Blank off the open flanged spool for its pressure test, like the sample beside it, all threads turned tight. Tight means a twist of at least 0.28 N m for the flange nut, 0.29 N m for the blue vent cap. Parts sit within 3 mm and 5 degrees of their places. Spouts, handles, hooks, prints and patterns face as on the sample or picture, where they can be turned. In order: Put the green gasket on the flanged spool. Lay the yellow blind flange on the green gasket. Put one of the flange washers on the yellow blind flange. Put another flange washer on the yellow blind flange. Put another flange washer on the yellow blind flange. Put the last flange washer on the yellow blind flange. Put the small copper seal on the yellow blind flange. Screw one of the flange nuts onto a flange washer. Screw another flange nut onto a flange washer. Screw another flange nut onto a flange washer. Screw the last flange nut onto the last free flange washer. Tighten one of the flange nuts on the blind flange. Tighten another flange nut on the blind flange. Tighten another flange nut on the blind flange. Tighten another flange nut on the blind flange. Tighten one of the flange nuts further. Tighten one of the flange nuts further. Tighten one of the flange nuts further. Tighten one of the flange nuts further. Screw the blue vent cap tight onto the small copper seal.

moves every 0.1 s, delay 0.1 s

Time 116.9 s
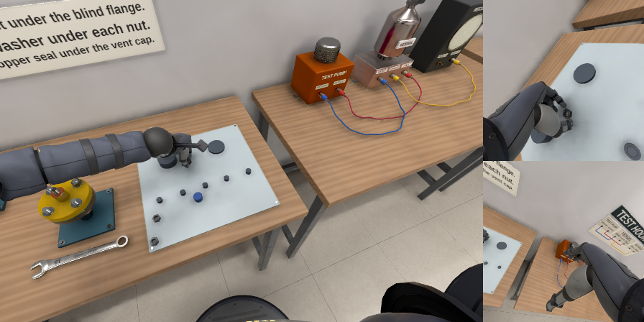C552 R554522353500600500483500599096t515488623i521606624m504606625r487607622l472604602e616518295 L455645369500600500494500400014t515474624i515433625m507457574r490460567l479461560e395570295

hold
Lt500496500i500505500
Lt500496500i501505500
Li501505500
Lt499500500i500502500
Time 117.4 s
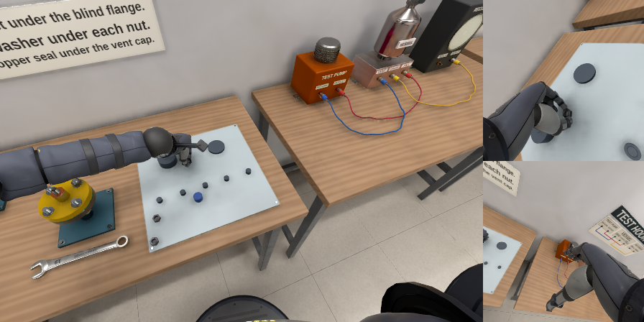C552 R554522353500600500483500599096t515488623i521606624m504606625r487607622l472604602e616518295 L455645369500600500494500400007t515470624i516438626m507457574r490460567l479461560e395570295

Lt500495499i500506498r500500498l500500499
Lt501490497i501510496m500500497r500500497l500500498
Lt502487496i502512496l501500497
Lm500500497r500500497
Lt502486496i502512496m500500497r500500497l501500497
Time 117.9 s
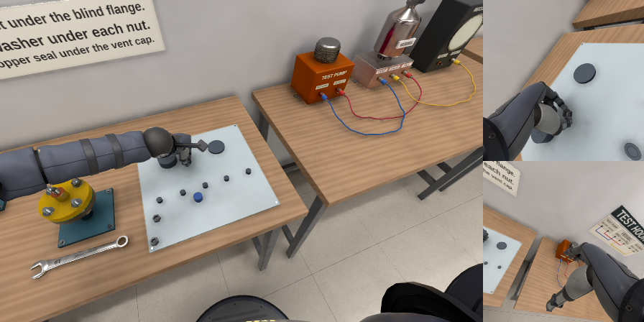C552 R554522353500600500483500599096t515488623i521606624m504606625r487607622l472604602e616518295 L455645369500600500494500400006t515469624i516440625m507456571r490460564l479461557e395570295

Lt501487496m500500497r500500497
Lm500500497r500500497l500500498
Lm500500497r500500497l500500498
hold
L500498500m500500497r500499497l500499498
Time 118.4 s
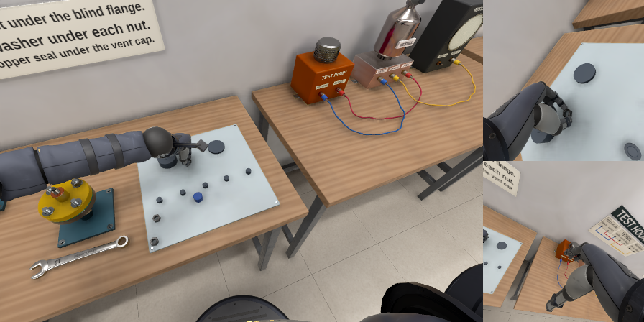C552 R554522353500600500483500599096t515488623i521606624m504606625r487607622l472604602e616518295 L455645369500600500494500400005t515469624i516440625m507456567r490460559l479461554e395570295

L500496500
L496488498501497500500
L490478494500493500500m500499498r499499499l500499499
L482472489500489500500
L473471484500485500500e479484486
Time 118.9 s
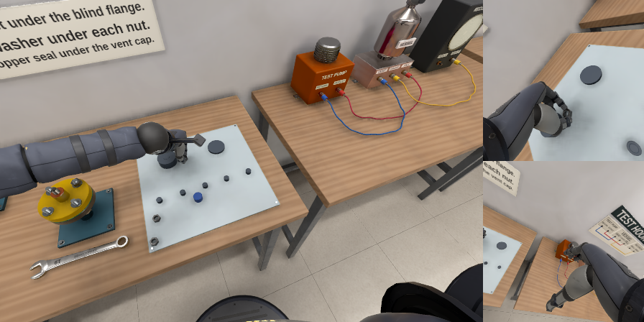C552 R554522353500600500483500599096t515488623i521606624m504606625r487607622l472604602e616518295 L452638367500600500501500400006t515469624i516440625m507456564r490459557l479460552e393568293

L467473481500483500500r500498499l500499499e477483483
L465476479499482500500
L464478478499482500500
L463479478500482500500
L462480478500482500500
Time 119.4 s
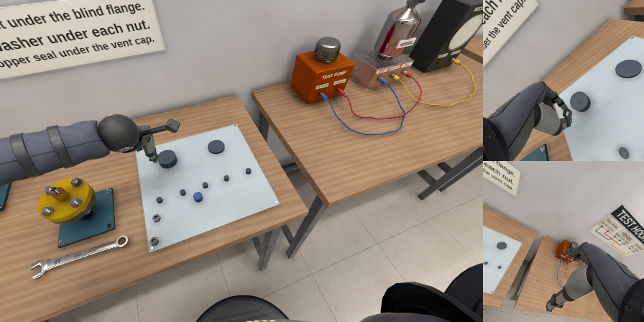C552 R554522353500600500483500599096t515488623i521606624m504606625r487607622l472604602e616518295 L434624356500600500534500406006t515469624i516440625m507455563r490457556l478458551e381560284

L461482478499482500500e483490477
L461483478499482500500e484487477
L461484478499482500500
L461485477499482500500
L461486477500482501500
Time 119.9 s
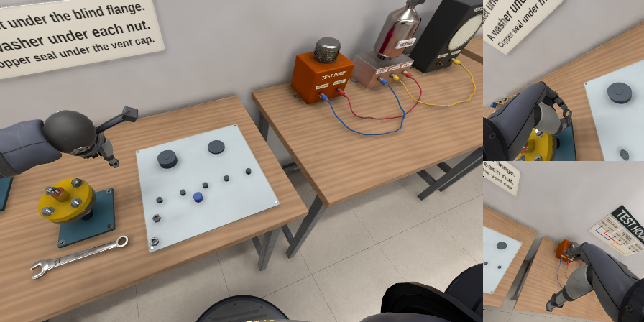C552 R554522353500600500483500599096t515488623i521606624m504606625r487607622l472604602e616518295 L412615344501600500564500423006t515469624i516440625m507455563r490457556l478458551e371555270

L461487477500482501500
L460489477499482500500
L460492477499482500500
L460495477500482500500
L465502479500484500500e494495478
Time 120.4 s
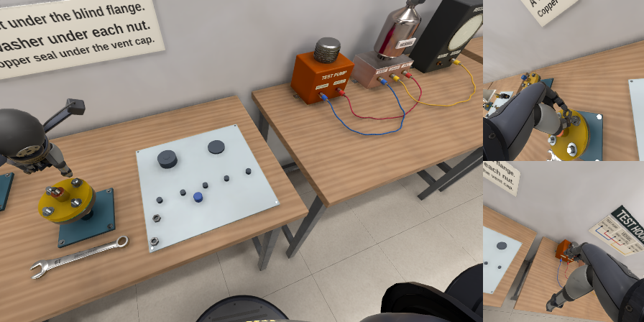C552 R554522353500600500483500599096t515488623i521606624m504606625r487607622l472604602e616518295 L390609331500600500586500450006t515469624i516440625m507455563r490457556l478458551e364553254

L474511485500487500500e497497487
L485512492500492501500e499503494
L495506497499496501500
hold
hold
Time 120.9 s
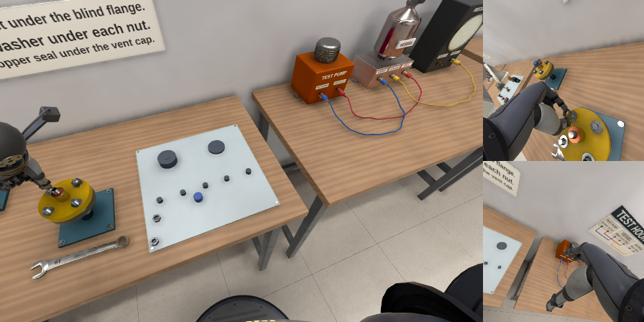C552 R554522353500600500483500599096t515488623i521606624m504606625r487607622l472604602e616518295 L380612325500600500594500465006t515469624i516440625m507455563r490457556l478458551e363553247

hold
L499503500
L499506500
L499506500
L500505500
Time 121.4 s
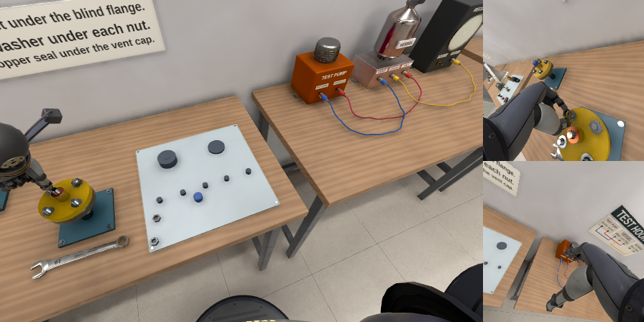C552 R554522353500600500483500599096t515488623i521606624m504606625r487607622l472604602e616518295 L380614325500600500594500465006t515469624i516440625m507455563r490457556l478458551e363553248

L500504500
L500504499
L500503500
L500502500500501500500
L500501500500504500500
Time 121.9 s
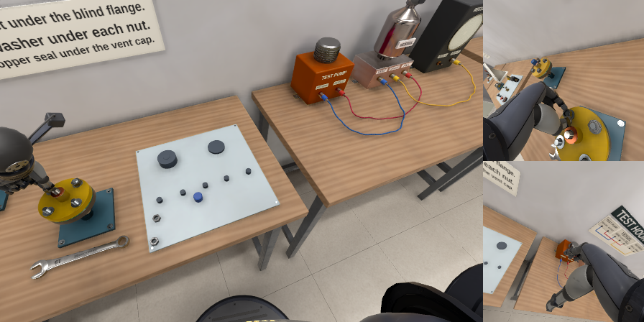C552 R554522353500600500483500599096t515488623i521606624m504606625r487607622l472604602e616518295 L380616325500600500594500465006t515469624i516440625m507455563r490457556l478458551e363554248

L500501500500511500500
L500501500500528499500
L500501500500544499500
L500500500500550500500t503488497
L500500500501549500500
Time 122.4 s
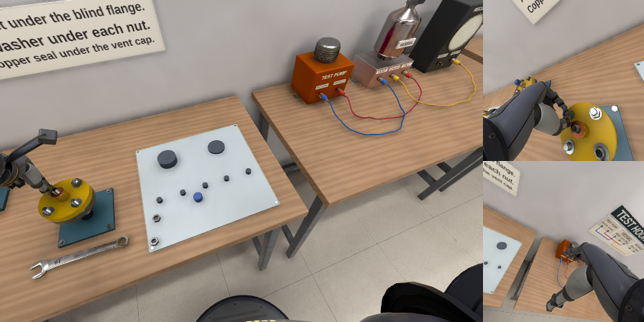C552 R554522353500600500483500599096t515488623i521606624m504606625r487607622l472604602e616518295 L380616326500600499565499424006t515469624i516440625m507455563r490457556l478458551e361553237

L500500501501533500500
L500500501501513500500t500487496
hold
hold
L501500500t500489497i502510497
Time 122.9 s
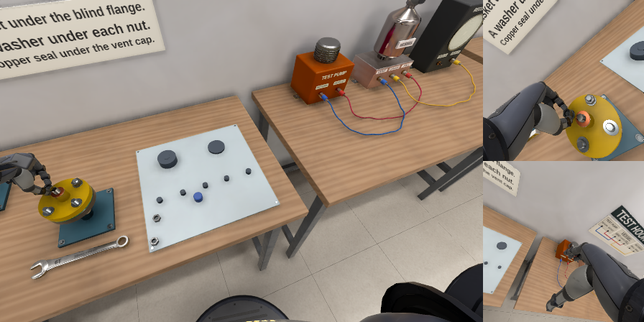C552 R554522353500600500483500599096t515488623i521606624m504606625r487607622l472604602e616518295 L380616326500600500531500405006t517469624i516440625m507455563r490457556l478458551e361552228

L501501500499500499500t500495499i501504499
L498502502496500498500t501501500i500499500
L495503504493500498500t501502500i500498500
L491504506492500498500t500503500i499497500
L488504509492500497500t499503500i499496500
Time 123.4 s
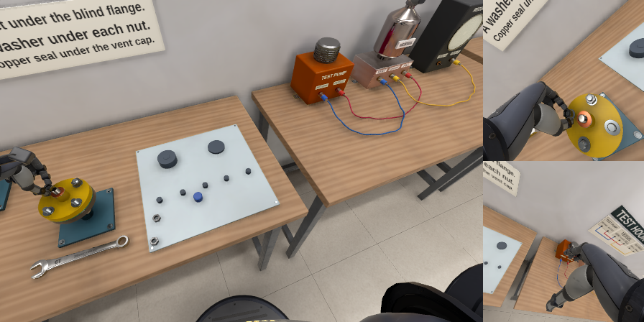C552 R554522353500600500483500599096t515488623i521606624m504606625r487607622l472604602e616518295 L379617326502600493531493405011t518473625i516439625m507455563r490457556l478458551e361552230

L488502513t498507499i499489500m500501504r500501504l500501503
L490501516t498505499
L497501518t498501499i500493500m499501508r500502507l501502506e501499519
L504500517l501501503e502498520
L512499513t502495499m500500506r500499503l500500502
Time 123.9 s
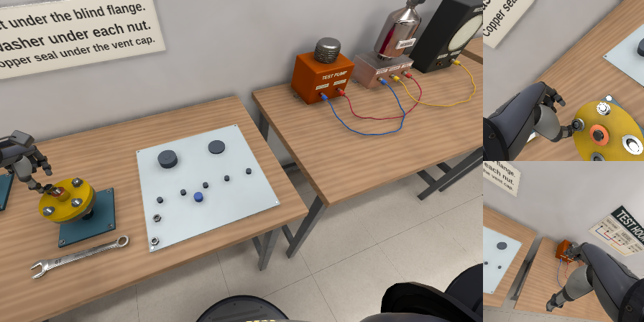C552 R554522353500600500483500599096t515488623i521606624m504606625r487607622l472604602e616518295 L375618333505599487531486406029t511486624i515427625m506457569r490459562l478460555e362552238

L518500506500500500500t505495500m500500502r500500502l500500502
L519500496t509497501m500500502r500500502
L516500488t510503502r500501502
L506501482t506506501l500500502
L496501482500499500500t502506501m500500501
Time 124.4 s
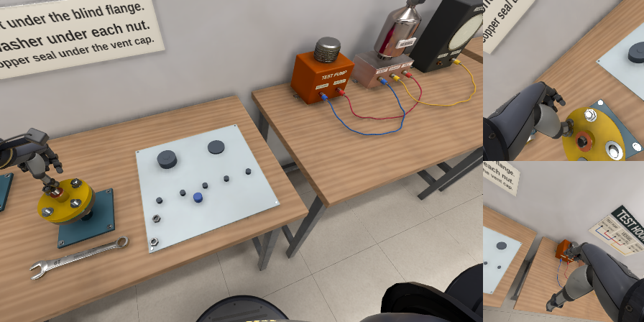C552 R554522353500600500483500599096t515488623i521606624m504606625r487607622l472604602e616518295 L382618332504599487530486406021t517477624i515427625m506457573r490459565l478461558e361552241

L488500488t498501500
L484500496t496500500
L485501505t496498500
L488500512t495496500
L496500517t497494500
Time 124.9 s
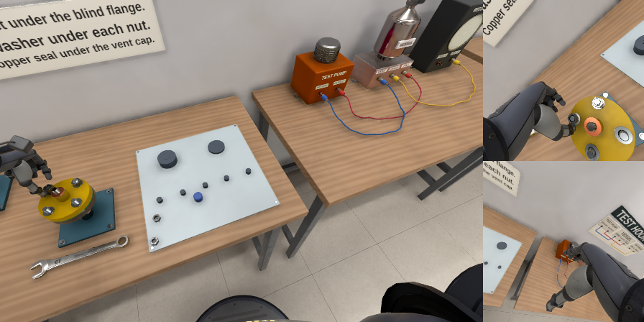C552 R554522353500600500483500599096t515488623i521606624m504606625r487607622l472604602e616518295 L375618330505599487531486406028t515484625i515427625m506457574r490460566l478461559e361552236

L504500518t500493500
L512500513t502493500
L517500505t504495499
L518500496t505499500
L514500488t505503500
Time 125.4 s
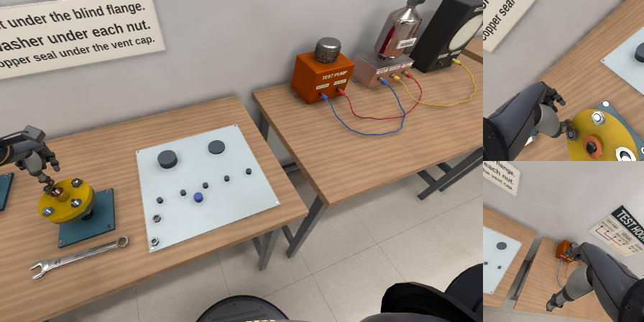C553 R554522353500600500483500599096t515488623i521606624m504606625r487607622l472604602e616518295 L379618335505599487531486406017t513474624i515427625m506457574r490459566l478461559e362553242

L504500484t503504500
L495501483t500506501
L488500489t499505501
L483500495t496505501
L483500504t494502500
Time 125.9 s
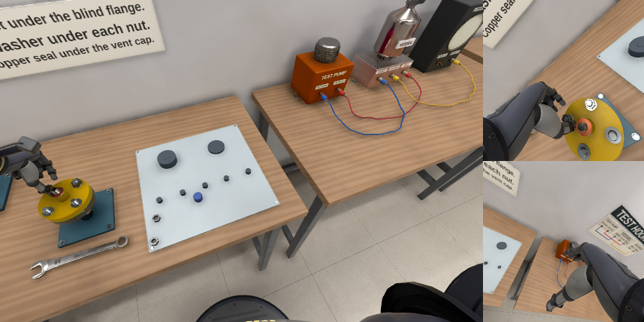C552 R554522353500600500483500599096t515488623i521606624m504606625r487607622l472604602e616518295 L379619329505599487531486406025t520482625i515427625m506457574r490460566l478461559e361552236

L487500512t494498499
L495500517t496496499
L504500518t498494499
L513500512t502495500
L518500505t503496500e501497511
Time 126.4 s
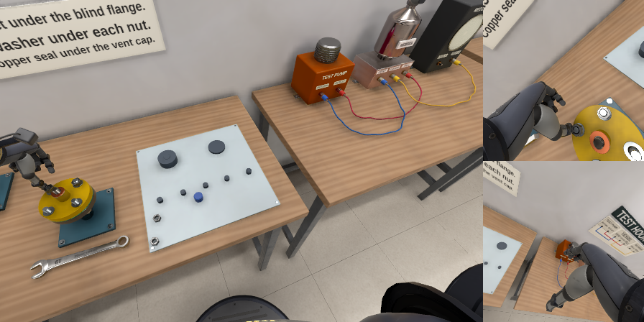C552 R554522353500600500483500599096t515488623i521606624m504606625r487607622l472604602e616518295 L376619335505599487531486406023t510480624i515427625m506457574r490459566l478461559e362553240

L518500496t506499501
L514500488t506503501
L505501483t504505501
L496501482t502509501
L488501487t499507501
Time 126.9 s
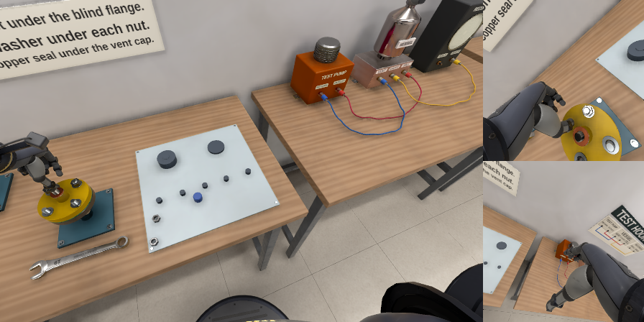C552 R554522353500600500483500599096t515488623i521606624m504606625r487607622l472604602e616518295 L381619331504599487531486406020t518477624i515427625m506457574r490459566l478461559e361552239

L483501495t497505500
L483501504t495502500
L487500512t495499500
L496500516t496495499
L505500517t498493499
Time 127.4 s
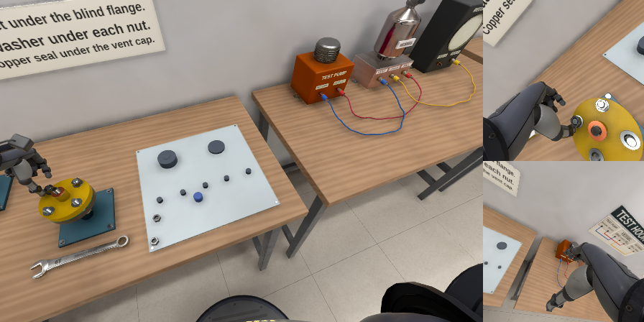C552 R554522353500600500483500599096t515488623i521606624m504606625r487607622l472604602e616518295 L375619332505599487531486406030t514487625i515427625m506457574r490460566l478461559e361552237

L512500512t501492499
L518499506t504493500
L519500496t507497501
L515500488t507502501
L505501483t505505501
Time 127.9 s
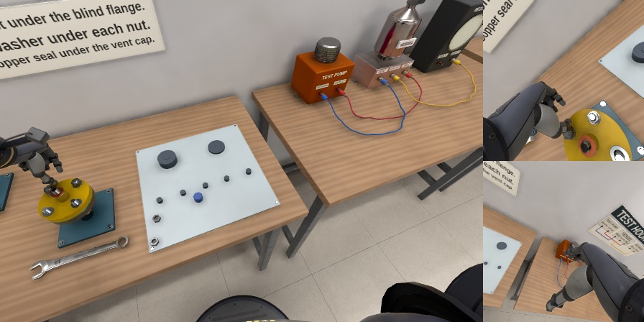C553 R554522353500600500483500599096t515488623i521606624m504606625r487607622l472604602e616518295 L381619334504599487531486406016t514473623i515427625m506457574r490459566l478461559e362553242

L496501482t502507501
L488501487t499505501
L484501495t496504501
L484501504t494502500
L487501512t494498499
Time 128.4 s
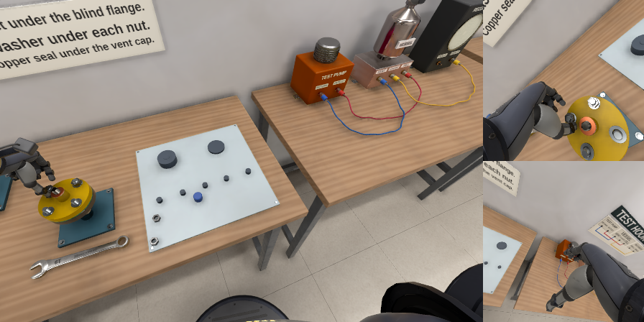C552 R554522353500600500483500599096t515488623i521606624m504606625r487607622l472604602e616518295 L377619329505599487531486406027t519484625i515427625m506457574r490460566l478461559e361552236

L495500516t495495499
L504499517t498493499
L512499513t501493499
L518499506t504493500
L519500497t507497500
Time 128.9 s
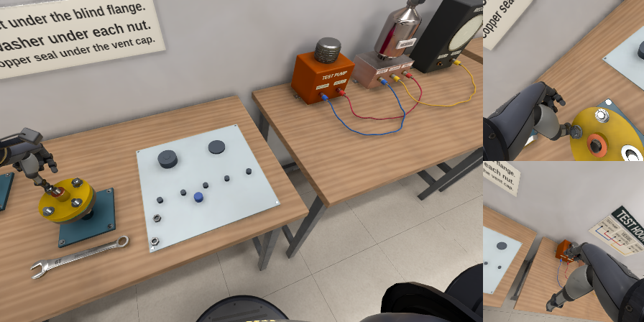C552 R554522353500600500483500599096t515488623i521606624m504606625r487607622l472604602e616518295 L377619335504599487531486406020t508477623i515427625m506457574r490460566l478461559e362553241

L515500489t508502501
L506500483t505505501
L496500482t502507502
L488500488t499506501
L484501495t496505501
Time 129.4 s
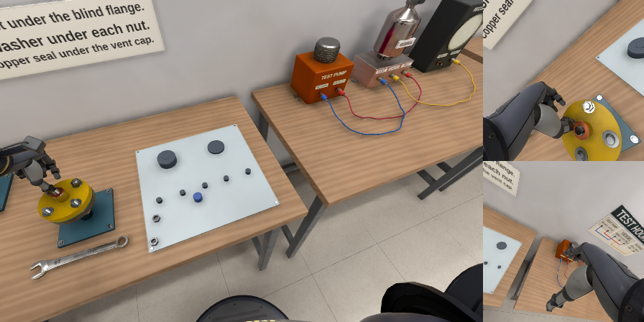C552 R554522353500600500483500599096t515488623i521606624m504606625r487607622l472604602e616518295 L380619329504599487531486406021t521478624i515427625m506457574r490459566l478461559e361553237

L483501504t494503500
L486500511t494498499
L493500510t495495499
Lt498494499
Lt500495500
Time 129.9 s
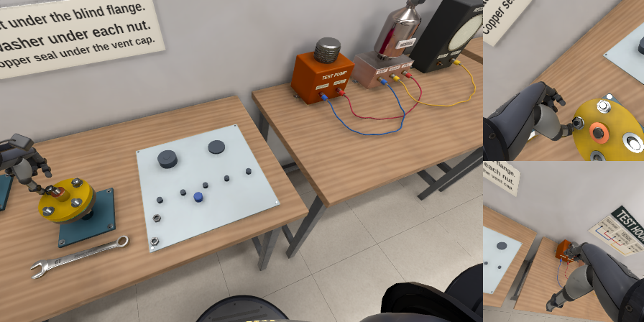C552 R554522353500600500483500599096t515488623i521606624m504606625r487607622l472604602e616518295 L374619331505599487531486406025t513482624i515427625m506457574r490459566l478461559e361553237

Lt501498500
Lt502499500
hold
L501500504t502500500
L504500510t502501500e501498513
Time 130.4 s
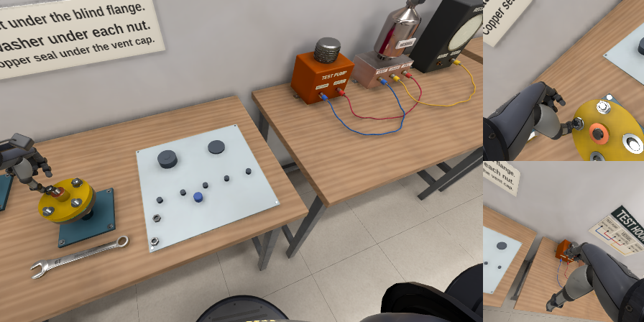C552 R554522353500600500483500599096t515488623i521606624m504606625r487607622l472604602e616518295 L374619332505599487531486406022t514479624i515427625m506457574r490459566l478461559e361553238

L509500512t503500500
L516499509
L518500501t506501501
L518500492t510503502
L514500485t514506502
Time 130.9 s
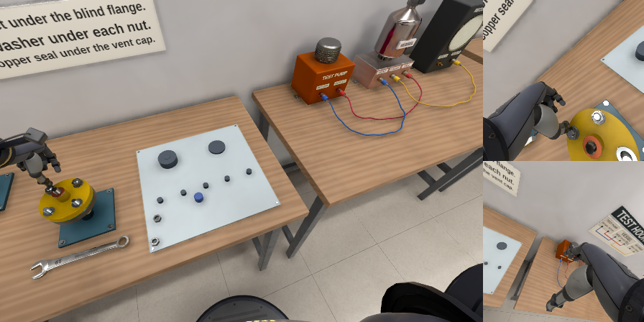C552 R554522353500600500483500599096t515488623i521606624m504606625r487607622l472604602e617518295 L379620335504599487531487406016t505473622i515427625m506457574r490459566l478461559e362553242

L509500482t517512503
L502500483t518519504
L495502486t517526505
L490503489t508530504
R498498497 L493503490t503534504
